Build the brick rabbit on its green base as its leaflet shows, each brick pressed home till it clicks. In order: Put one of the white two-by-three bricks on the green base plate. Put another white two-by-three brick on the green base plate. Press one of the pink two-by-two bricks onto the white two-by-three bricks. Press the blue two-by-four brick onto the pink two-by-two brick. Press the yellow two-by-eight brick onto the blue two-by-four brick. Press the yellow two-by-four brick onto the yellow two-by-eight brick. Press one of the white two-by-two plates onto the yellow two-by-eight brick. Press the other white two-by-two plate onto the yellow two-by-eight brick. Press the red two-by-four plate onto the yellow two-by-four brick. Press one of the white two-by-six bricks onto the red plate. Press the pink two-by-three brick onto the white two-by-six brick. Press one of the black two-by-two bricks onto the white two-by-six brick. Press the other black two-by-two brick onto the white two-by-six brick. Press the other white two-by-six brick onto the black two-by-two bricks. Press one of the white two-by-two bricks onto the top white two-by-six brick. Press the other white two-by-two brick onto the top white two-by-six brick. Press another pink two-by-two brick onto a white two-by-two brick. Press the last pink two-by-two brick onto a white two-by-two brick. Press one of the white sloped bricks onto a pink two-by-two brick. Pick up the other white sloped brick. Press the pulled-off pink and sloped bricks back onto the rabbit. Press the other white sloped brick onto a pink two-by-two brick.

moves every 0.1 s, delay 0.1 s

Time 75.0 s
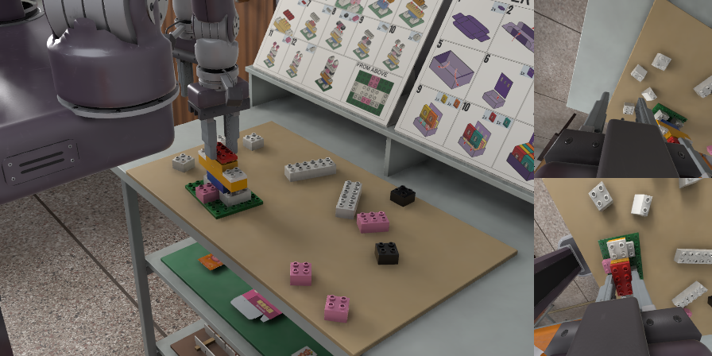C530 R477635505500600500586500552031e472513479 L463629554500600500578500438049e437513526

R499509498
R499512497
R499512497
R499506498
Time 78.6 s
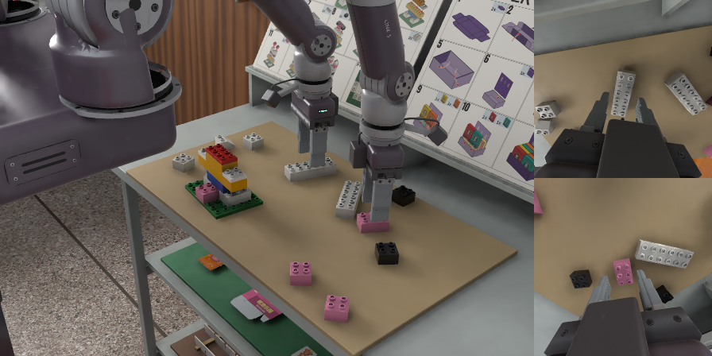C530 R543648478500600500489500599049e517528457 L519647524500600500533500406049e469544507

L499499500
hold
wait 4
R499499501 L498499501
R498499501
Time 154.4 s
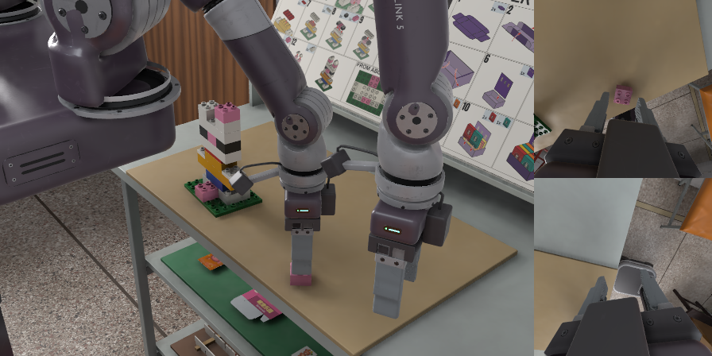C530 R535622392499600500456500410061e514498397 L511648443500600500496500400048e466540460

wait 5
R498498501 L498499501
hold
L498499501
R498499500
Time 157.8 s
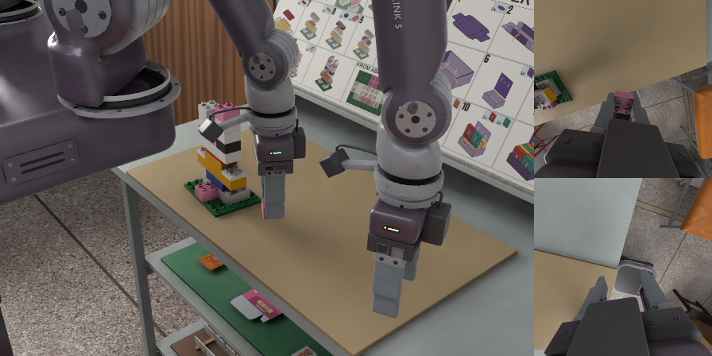C530 R535622392499600500456500410061e514498397 L499629454501600500511499401030e457517467

L470468532501492501500
L472468534500492501500
L475470538500491502500
L478472541501491502500
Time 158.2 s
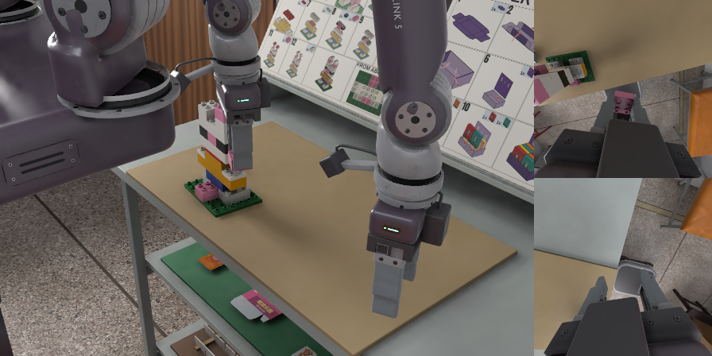C530 R535622392499600500456500410061e514498397 L487616467501600499523499403030e447501476

L482474543501492501500
L486475545501492501500
L488476547501491501500
L489478548501491501500
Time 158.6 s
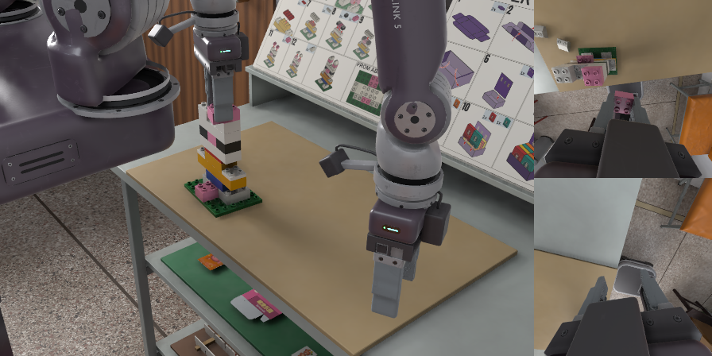C530 R535622392499600500456500410061e514498397 L479605485500600499535499406030e438491485

Re499500500 L489484549501491500500e491487520
L489494549501492500500
L491509541501492501500
L494524528502493501500
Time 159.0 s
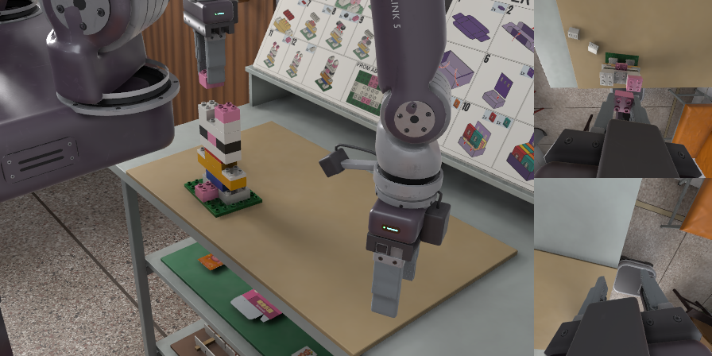C530 R535622392499600500456500410061e514498397 L474598505500600499546499411030e433486494

L496529515502495500500
L498525506
L499516501500499499500
L498507500
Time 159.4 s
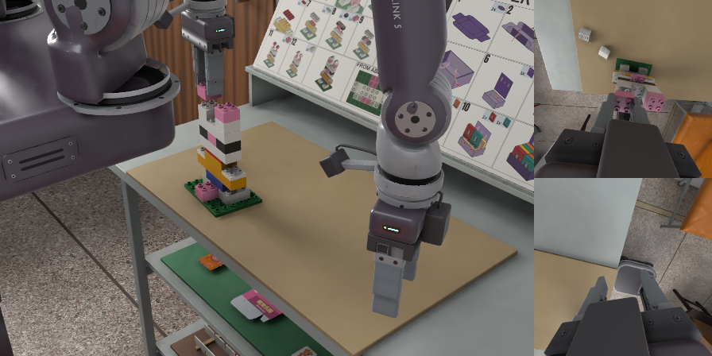C530 R535622392499600500456500410061e514498397 L473609512499600500553501415030e438493499

hold
hold
hold
hold
hold
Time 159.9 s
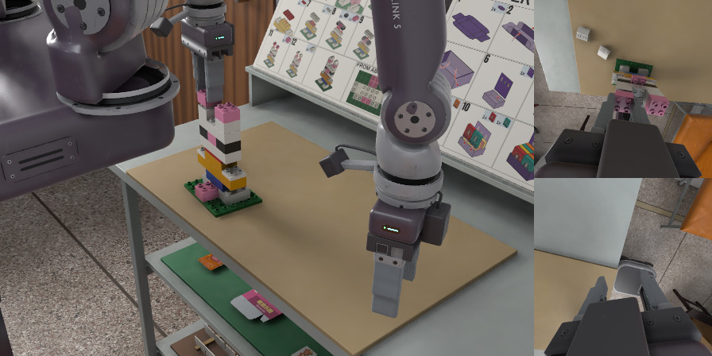C530 R535622392499600500456500410061e514498397 L473611512500600500553500415030e439494500

hold
L499500501
L499502501
L498502500
L497500499
L499499499
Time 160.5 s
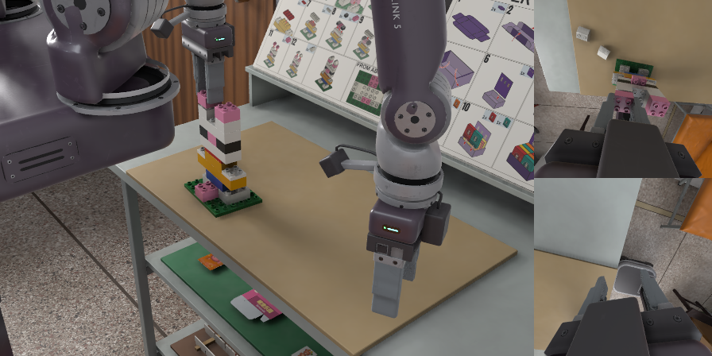C530 R535622392499600500456500410061e514498397 L473612512500600500553500415030e439494500

L500500500
L500500501
L499500502500500500500
L499503501
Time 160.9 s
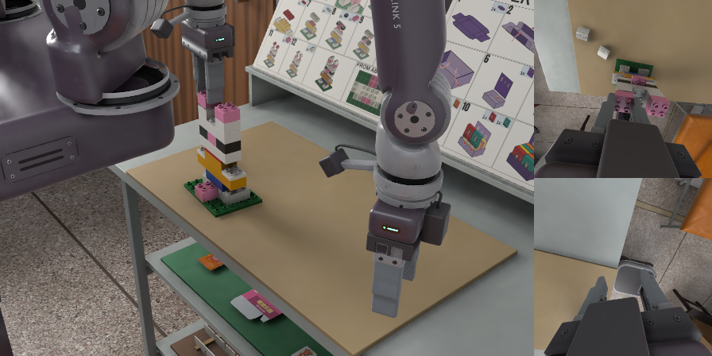C530 R535622392499600500456500410061e514498397 L473612512499600500553500415030e440495500

L498506500
L498507500
L498507500
L499503500
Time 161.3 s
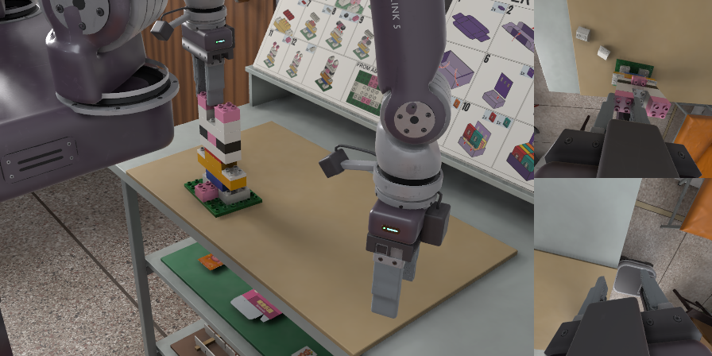C530 R535622392499600500456500410061e514498397 L473612512499600500553500415030e440495500

L499501500
hold
hold
hold
L499501500500500500518
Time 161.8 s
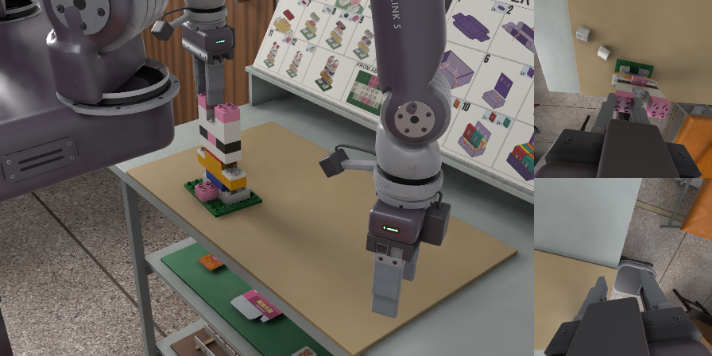C530 R535622392499600500456500410061e514498397 L473612512499600500553500415030e440495500

hold
hold
hold
L498494501
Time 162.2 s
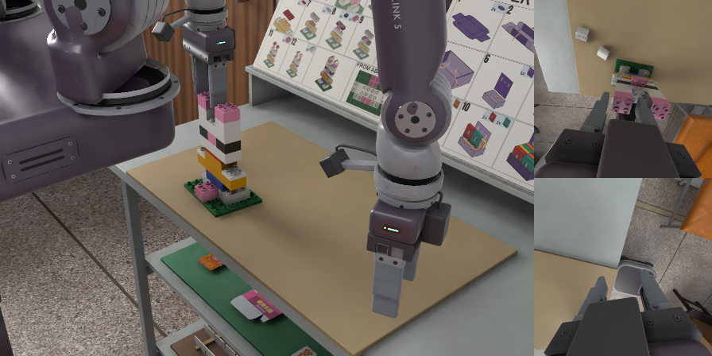C530 R535622392499600500456500410061e514498397 L473613512499600500553501415048e440495500

L498486501
L499477508500502499500
L501471518500505500500
L502478531500508500500
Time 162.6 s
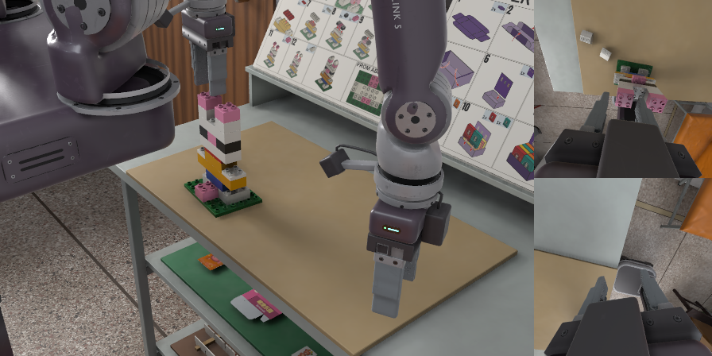C530 R535622392499600500456500410061e514498397 L473606515500600500551500414048e438492500

L504493543500509500500
L504513544500509500500
L503531536500509500500
L502544524501509500500
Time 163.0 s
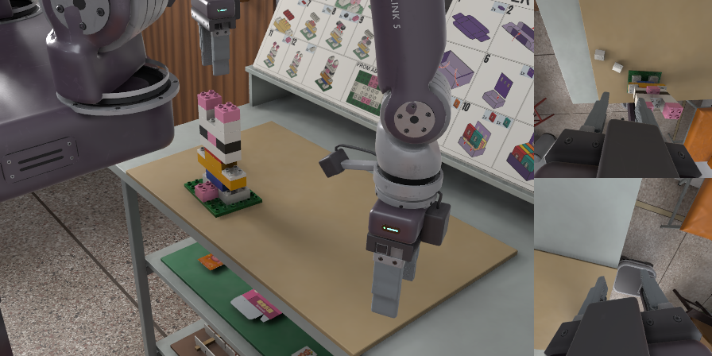C530 R535622392499600500456500410061e514498397 L475606531500600499540499408048e438492508

L500550512501510500500
L499552504501510499500
L498553501501509499500
L498550500501509499500
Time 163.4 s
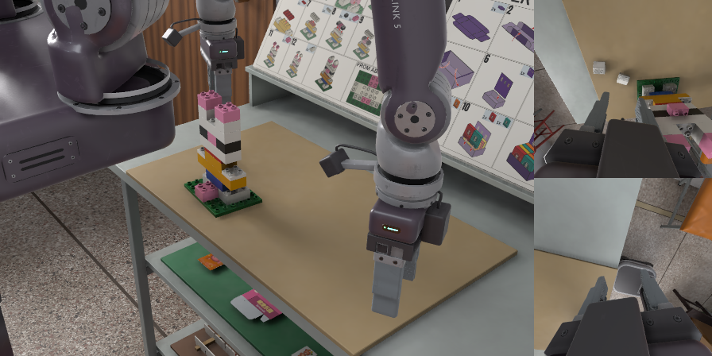C530 R535622392499600500456500410061e514498397 L475627536499600499527500404048e446507516

L498545500501508499500
L498536500501505499500
L499527499
L499516499
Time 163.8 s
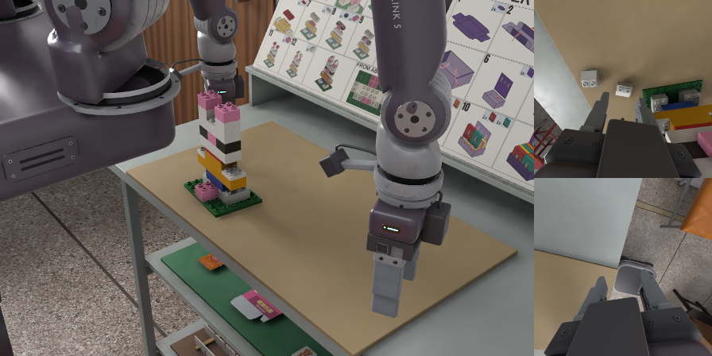C530 R535622392499600500456500410061e514498397 L475644536499600500518500402048e451523519

L499507500
L499501500
L499500500500501500500
hold
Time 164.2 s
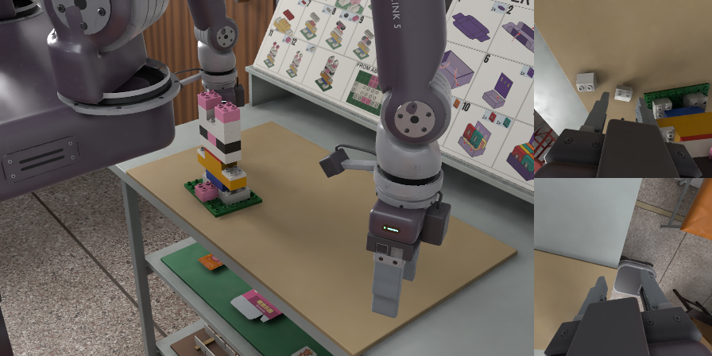C530 R535622392499600500456500410061e514498397 L475648536500600500518500402048e452527520

hold
L498499500
hold
hold
hold
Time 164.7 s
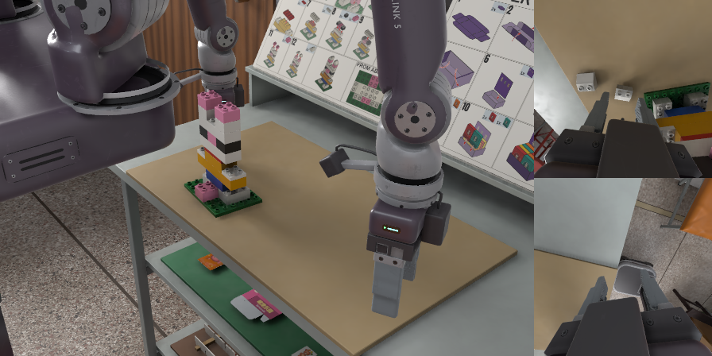C530 R535622392499600500456500410061e514498397 L475648536499600500517500401048e452527520

L499504500
L499509500500499499500
L499513500
L499514500
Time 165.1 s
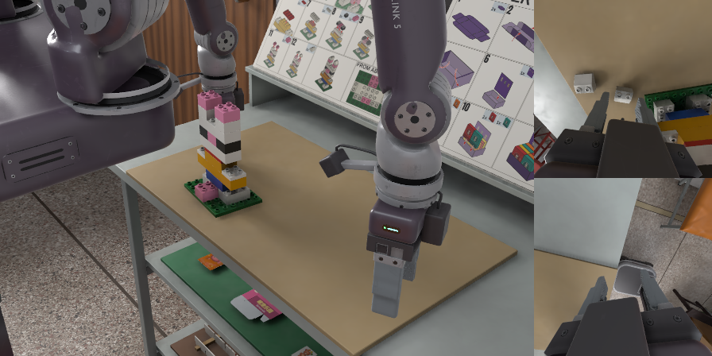C530 R535622392499600500456500410061e514498397 L475650536500600500518500402048e452528520

L499511500500500500500
L498506500
L498502500
hold
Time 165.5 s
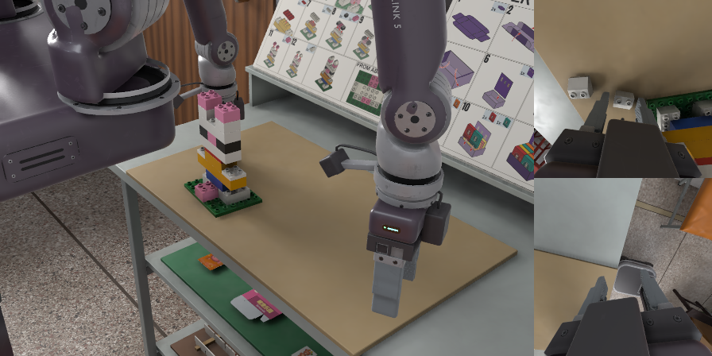C530 R535622392499600500456500410061e514498397 L475654536500600500518500402048e453533521

L499500500
hold
L499499500500500500460
L499499500500500500460
L499499500500500500469
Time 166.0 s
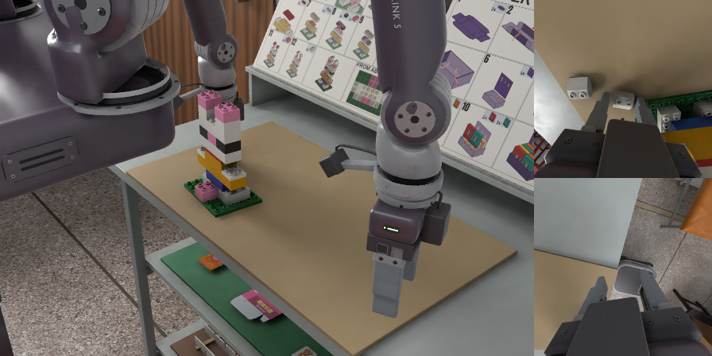C530 R535622392499600500456500410061e514498397 L475655536500600500518500402031e453533521

hold
L499498500
L499491500500501500500
L499481500500504500500
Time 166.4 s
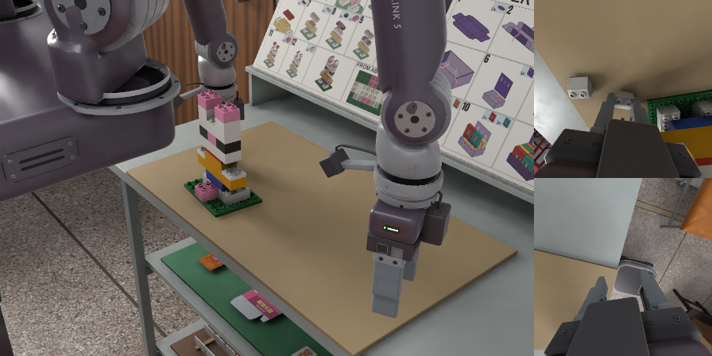C530 R535622392499600500456500410061e514498397 L475654536500600500518500402030e453533521

L499469500500512500500
L499460500500520500500
Re499500500 L499453500500525500500e487462492
L499449500499527500500
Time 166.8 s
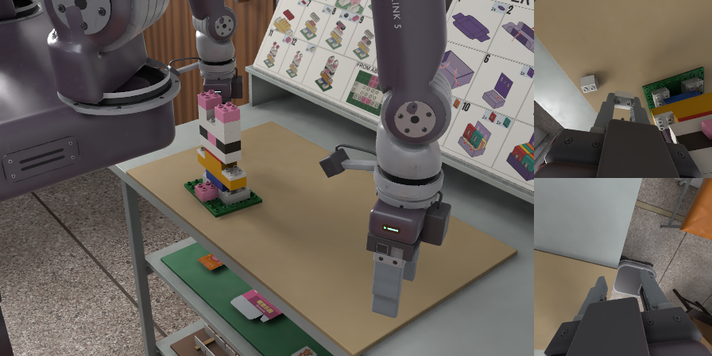C530 R535622392499600500456500410061e514498397 L475637536501600501492501400030e449518518

L499447498499528501500
L499448495500528501500
L498450488500529501500
L496452480499529501500
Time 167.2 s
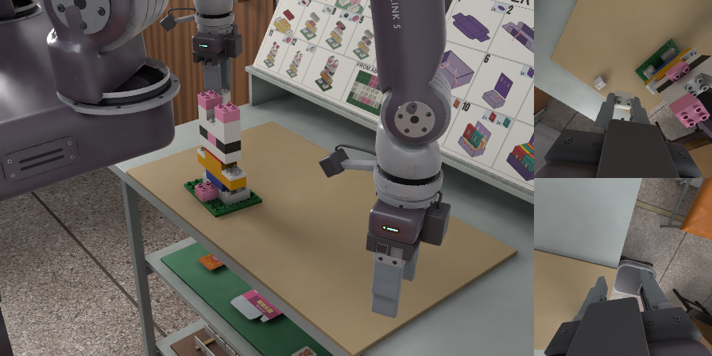C530 R535622392499600500456500410061e514498397 L475618534501600501457501410030e444504514

L495459471499528501500
L495467463499528501500
L494481461499525501500
L495494465499521500500
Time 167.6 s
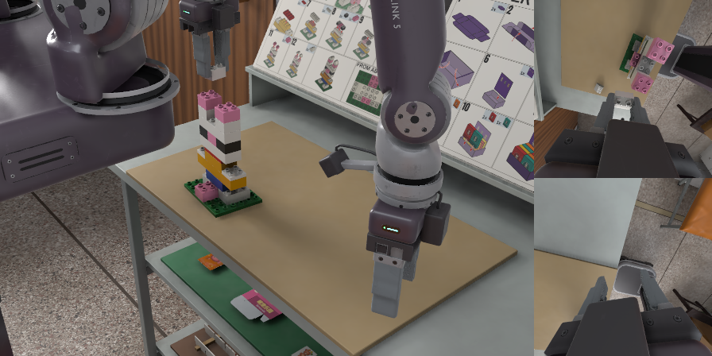C530 R535622392499600500456500410061e514498397 L474603521500600501425501434030e437491504

L496507477499513500500
L497513489
L499510497
hold
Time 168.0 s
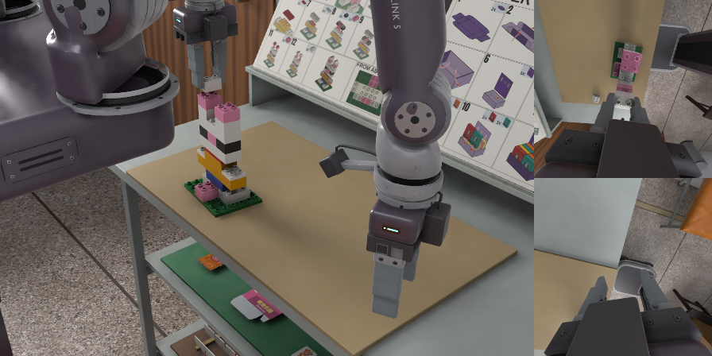C530 R535622392499600500456500410061e514498397 L473606512500600500415500447030e436490499

hold
hold
hold
hold
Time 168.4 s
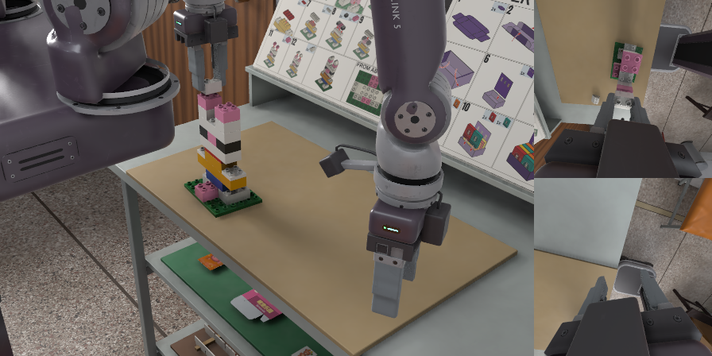C530 R535622392499600500456500410061e514498397 L473606512500600500415500447030e437490499

hold
L498502500
L497505499
L498504499
L500501500
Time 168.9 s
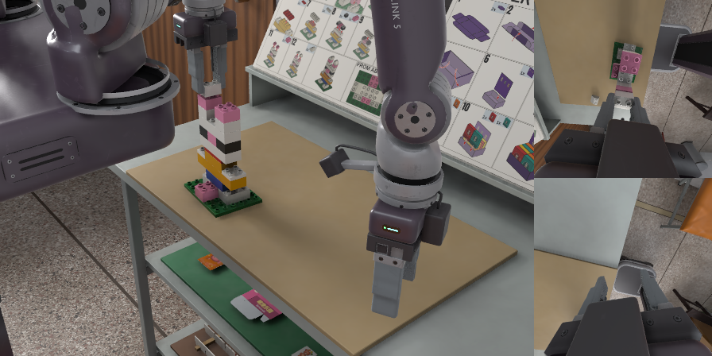C530 R535622392499600500456500410061e514498397 L473607512500600500415500447030e437491499

L500500501
L499500502
L497500501
L496500499
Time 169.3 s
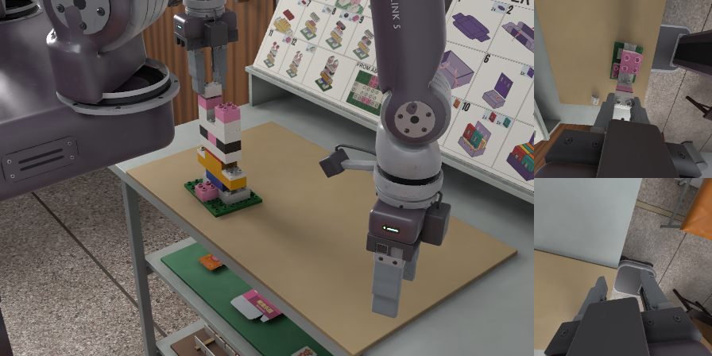C530 R535622392499600500456500410061e514498397 L473607513500600500415500447030e438491499

L497503499
L499506500
L499507500
hold
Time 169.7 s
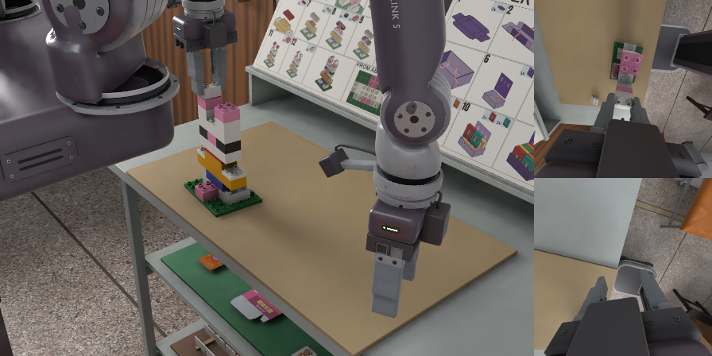C530 R535622392499600500456500410061e514498397 L472608512500600500416500446030e438492499

L498503500
L499501500
hold
L499500500
hold
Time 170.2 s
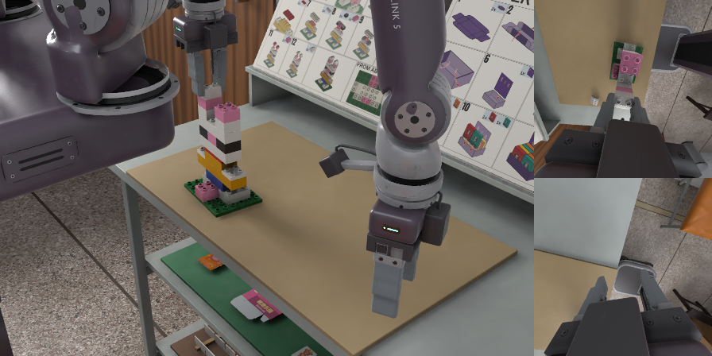C530 R535622392499600500456500410061e514498397 L473608512500600500416500447030e438492500

hold
L498500500500500500518
hold
L499500500
hold
L497497503
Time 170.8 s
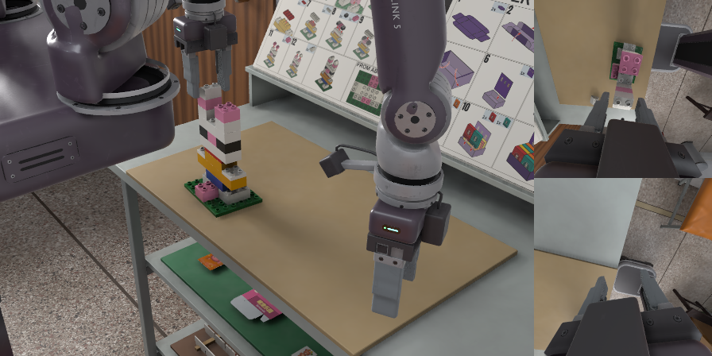C530 R535622392499600500456500410061e514498397 L473609512500600500416500447048e438492500

L494492507
L489494517500501500500
L484504528500502500500e493504514
L486513538500503500500e499512522
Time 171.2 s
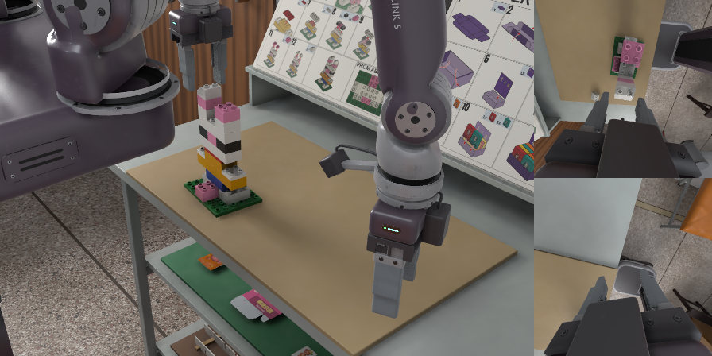C530 R535622392499600500456500410061e514498397 L470607517500600500415500447048e436491501

Re500500500 L494518545500503500500e504518527
L504519549501503500500
L511519549501503500500
L515522546501503500500
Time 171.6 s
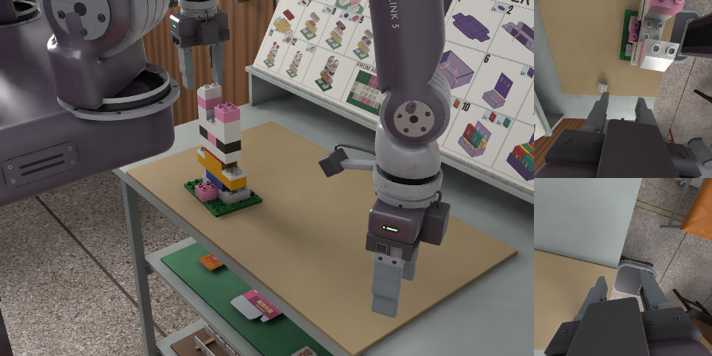C530 R535622392499600500456500410061e513498397 L469614536500600499413499451048e437498512

L515528541501503500500
L512536533501503499500
L508543524501503499500
L504546514
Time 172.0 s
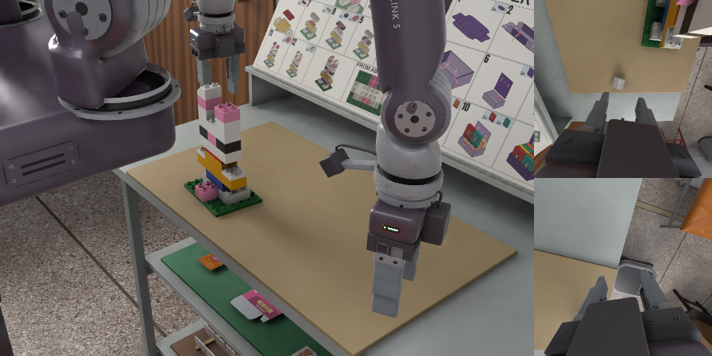C530 R535622392499600500456500410061e513498397 L474628552499600499411499455048e444512524

L501544506501502499500
L499536501501502499500
L499526500
L500516500
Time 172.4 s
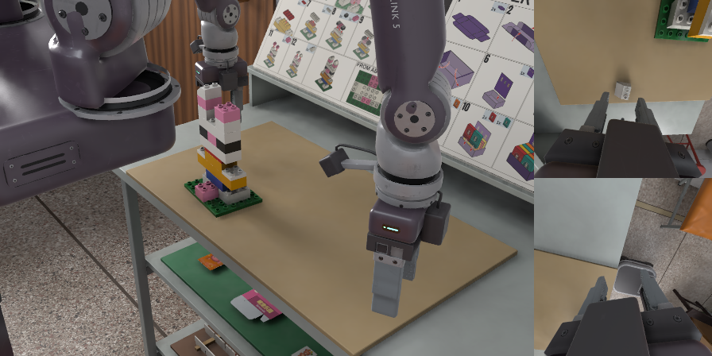C530 R535622392499600500456500410061e513498397 L475645554499600499410499457048e448527529

hold
hold
hold
hold
hold
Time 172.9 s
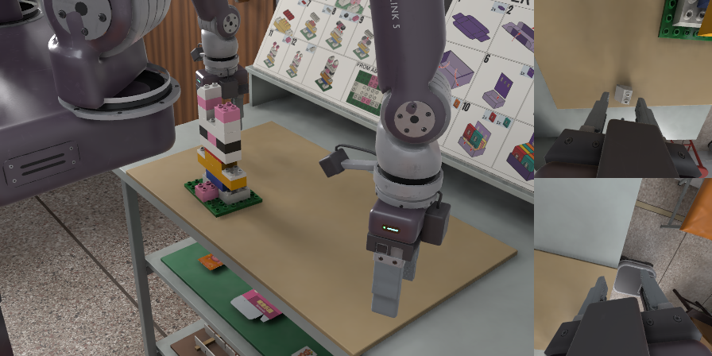C530 R535622392499600500456500410061e513498397 L475648554500600500410500457048e448531530

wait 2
L499504500
L499509500
L499513500
L499514500
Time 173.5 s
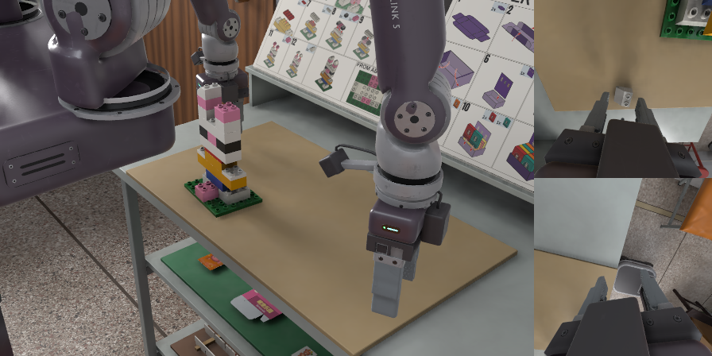C530 R535622392499600500456500410061e513498397 L475650554500600500410500457048e449533530

L498511499
L499507500
hold
hold
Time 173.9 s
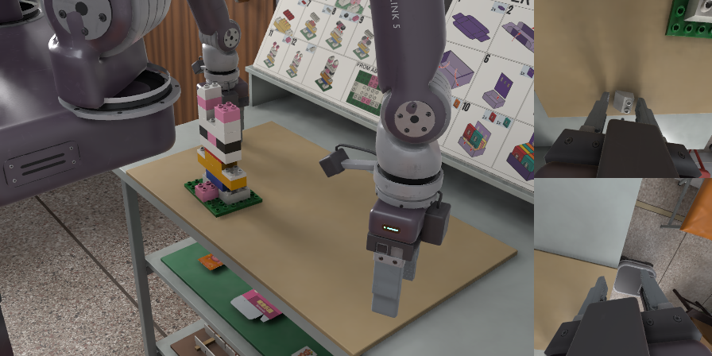C530 R535622392499600500456500410061e513498397 L475655554500600500410500457048e449537531

hold
L498499499500500500460
L499499499500500500460
L499500500500500500470
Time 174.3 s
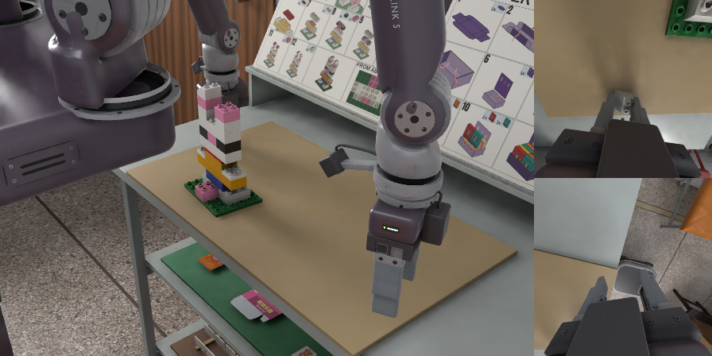C530 R535622392499600500456500410061e513498397 L475654554500600500410500457028e449537531

L499502500500500500500
L499497500500501500500
L500489500500502500500
L499478500500508500500
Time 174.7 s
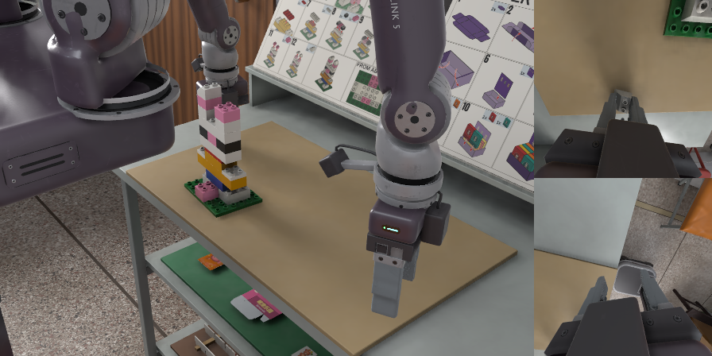C530 R535622392499600500456500410061e513498397 L475652554500600500409500458022e449536531

L498467499500518500500
L499456500500525500500
L499450500500529500500
L500448499500530500500
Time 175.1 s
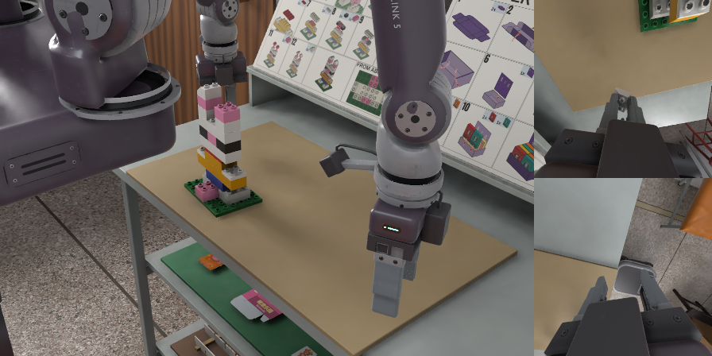C530 R535622392499600500456500410061e513498397 L475638554500600500401500485020e447524529

L500447496500531501500
L500450489499531501500
L501454480499531501500
L502460469499531500500
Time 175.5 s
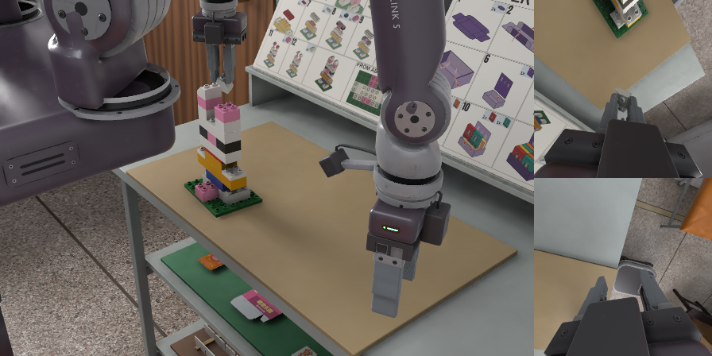C530 R535622392499600500456500410061e513498397 L476617551500600500404500529020e443507523

L503468460499531500500
L503475454499531500500
L503480452499531501500
L503483451499527501500
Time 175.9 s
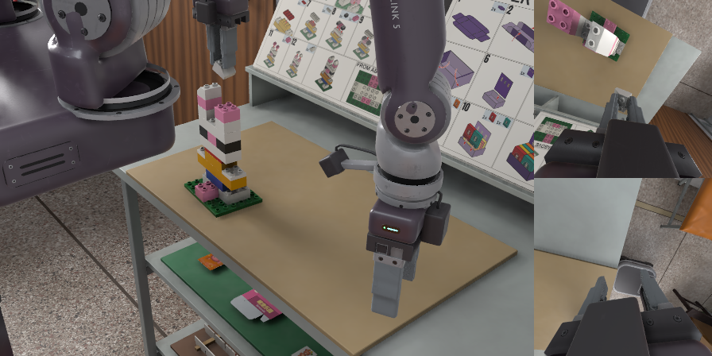C530 R535622392499600500456500410061e513498397 L478604534500600501427500568020e439495511

L503484450499520500500
Re501500500 L503485449499512500500e491490472
L503488448499506500500
L502498453
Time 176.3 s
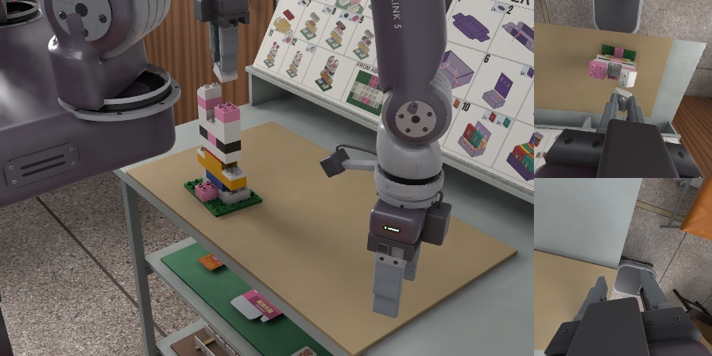C530 R535622392499600500456500410061e514498397 L480598513499600501446499584020e437489499

L502512463
L501521476
L500521488
L499515496
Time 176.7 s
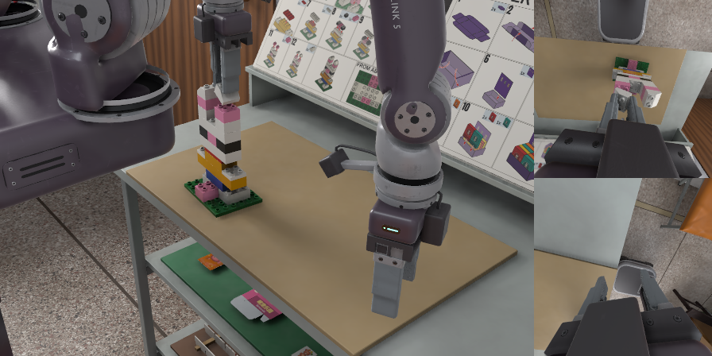C530 R535622392499600500456500410061e514498397 L481603499499600500447499585020e439490492

L499507499
hold
hold
hold
